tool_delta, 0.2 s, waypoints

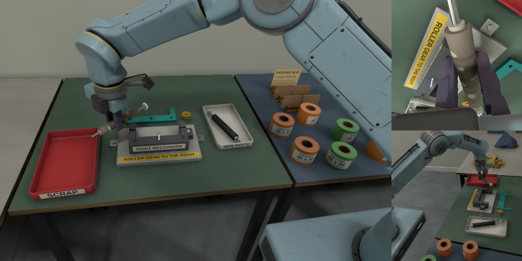R -164 402 490, 1 100 0, -79 1 61, 20. Camera 510, 4 64 77, 100 -7 0

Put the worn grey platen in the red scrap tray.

R534511500500500468490
